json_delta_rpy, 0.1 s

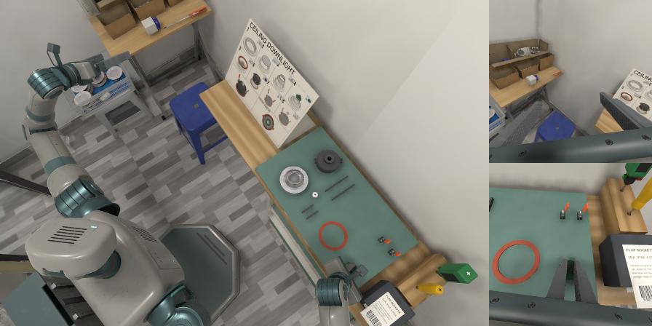R 521 -504 55, 50 -19 -85, -36 -93 0, 15. L 457 574 313, 83 24 -51, 45 -82 34, 128. Base. Camera 312 -281 1141, 20 27 -94, 69 -72 -6

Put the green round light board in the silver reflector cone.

{"right": {"position": {"x": 0.3, "y": 0.8, "z": 10.0}, "grip": 0.09}}
